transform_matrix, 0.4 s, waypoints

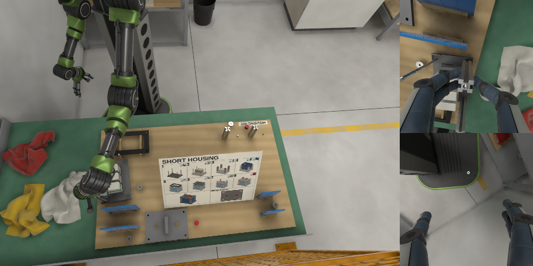R 129 -222 677, 0 0 -100, 100 0 0, 126, tips 0 -75 146, 12 74 147, -12 74 147. L 681 343 977, -5 1 -100, 60 -80 -3, 18, tips 0 17 145, 12 -18 146, -12 -19 146. Base. Camera 717 747 2075, -40 -12 -91, -41 91 7
right matrix: 0.000 1.000 0.000 0.129 1.000 0.000 0.000 -0.222 0.000 0.000 -1.000 0.677; gripper: 0.126; thumb: 0.000 -0.075 0.146; index: 0.012 0.074 0.147; middle: -0.012 0.074 0.147
left matrix: 0.800 0.598 -0.046 0.681 0.599 -0.801 0.007 0.343 -0.033 -0.033 -0.999 0.977; gripper: 0.018; thumb: 0.000 0.017 0.145; index: 0.012 -0.018 0.146; middle: -0.012 -0.019 0.146
base: 0.000 0.000 0.000

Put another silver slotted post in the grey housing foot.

right matrix: 0.000 1.000 0.000 0.128 1.000 0.000 -0.001 -0.221 -0.001 0.000 -1.000 0.677
left matrix: 0.800 0.599 -0.030 0.681 0.599 -0.801 0.006 0.342 -0.021 -0.023 -1.000 0.965; gripper: 0.003; thumb: 0.000 0.004 0.141; index: 0.012 -0.007 0.143; middle: -0.012 -0.006 0.141
